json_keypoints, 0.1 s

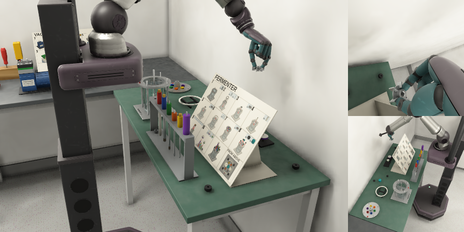R 602 -18 340, -14 -21 -97, 68 -73 6, 5, tips 15 33 124, 15 62 125, 7 45 63, -10 43 56, -22 42 51. Base. Camera -54 -1091 711, 26 86 -43, 96 -29 0
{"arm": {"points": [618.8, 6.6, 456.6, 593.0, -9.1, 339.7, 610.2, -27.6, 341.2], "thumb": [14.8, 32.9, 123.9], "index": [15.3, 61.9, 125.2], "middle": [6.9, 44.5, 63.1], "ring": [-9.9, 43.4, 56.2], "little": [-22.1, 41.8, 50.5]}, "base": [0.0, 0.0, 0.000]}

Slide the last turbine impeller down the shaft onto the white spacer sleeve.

{"arm": {"points": [573.4, 70.4, 446.9, 550.6, 51.0, 330.2, 565.2, 37.4, 331.4], "thumb": [16.8, 48.9, 118.9], "index": [18.3, 44.8, 119.2], "middle": [6.8, 44.6, 63.6], "ring": [-10.2, 42.7, 56.5], "little": [-21.8, 41.9, 50.4]}, "base": [-0.1, -0.1, 0.000]}
